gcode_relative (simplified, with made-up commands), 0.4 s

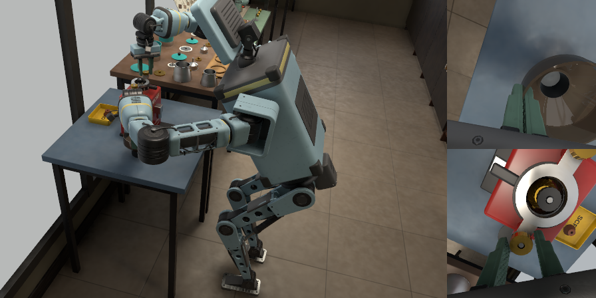R 567 -59 1021, 0 0 -100, 73 68 0, 33. L 501 223 850, 0 0 -100, 18 -98 0, 1. Base. Camera -56 1448 1837, 13 -79 -59, -97 -23 9

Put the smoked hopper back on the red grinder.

T1 G91 G1 X0.0 Y-0.1 Z0.7 A0.0 B-0.5 C50.7 S32.6
T2 G91 G1 X0.0 Y0.0 Z0.0 A0.0 B0.0 C0.0 S0.3
